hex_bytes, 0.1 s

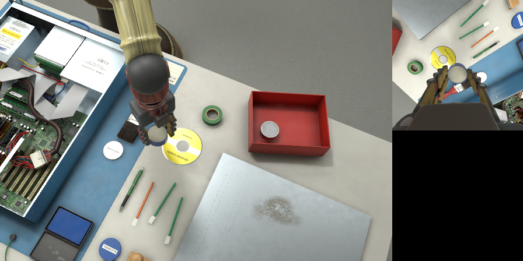R -79 889 392, 0 100 -1, -83 -1 -56, 52. Camera 1032, 2 91 41, 100 -2 0

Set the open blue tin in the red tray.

8396E28077FB80887AA17
